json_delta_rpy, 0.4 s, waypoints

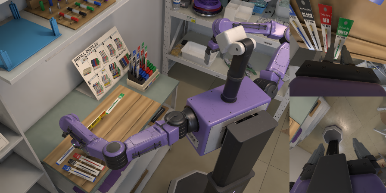R 383 -182 297, 0 0 -100, 0 -100 0, 94. L 279 606 54, -33 -25 -91, 60 -80 0, 24. Base. Camera -520 662 1265, 62 -28 -73, -43 -90 -1

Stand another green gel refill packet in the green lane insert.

{"right": {"position": {"x": 0.1, "y": 0.1, "z": 0.0}}, "left": {"position": {"x": 75.6, "y": -112.7, "z": 44.8}, "rotation": {"roll": 10.1, "pitch": -13.0, "yaw": -2.4}, "grip": 0.16}, "base": {"forward": -0.1, "left": 0.0, "turn_left": 0.0}}
